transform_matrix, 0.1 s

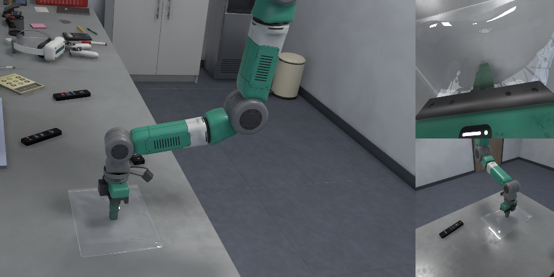R 341 -42 763, 1 0 -100, -5 100 0, 0. Base. Camera 580 1089 1612, -35 -82 -45, -93 33 14
matrix: -0.999 -0.048 0.007 0.341 -0.048 0.999 -0.002 -0.042 -0.007 -0.003 -1.000 0.763; gripper: 0.000
base: 0.000 0.000 0.000

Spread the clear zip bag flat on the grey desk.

matrix: -0.973 -0.230 -0.001 0.320 -0.230 0.973 -0.003 -0.037 0.002 -0.003 -1.000 0.761
